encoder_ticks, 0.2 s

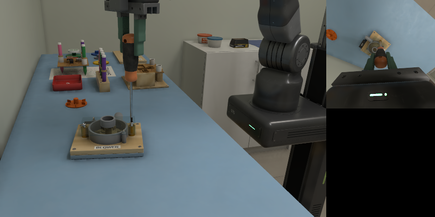R joints -25 33 67 0 80 -10, 574 174 1047, 0 1 -100, -58 82 1, 31. Torso joints 409. Base. Camera 682 799 1172, -26 -89 -38, -96 27 3
1759,2419,2807,2052,2961,1935,31,409,0,0,2048

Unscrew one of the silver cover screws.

1761,2423,2807,2054,2960,1605,21,409,0,0,2048
